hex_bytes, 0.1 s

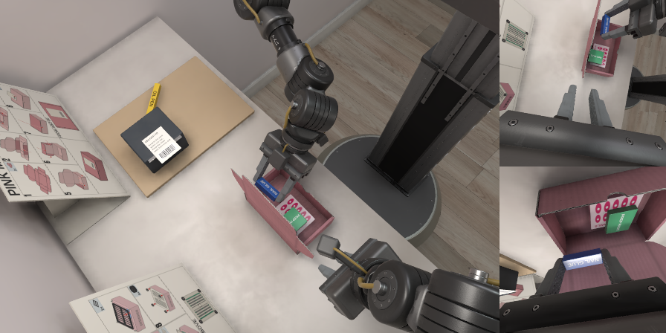R -11 772 286, -43 78 -45, 70 -2 -71, 61. L 95 639 92, -27 91 32, 75 0 66, 23. Base. Camera 864, -7 91 40, 100 7 0

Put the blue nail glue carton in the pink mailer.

8318ED8208188BB841784800800800800800800CA9800800800
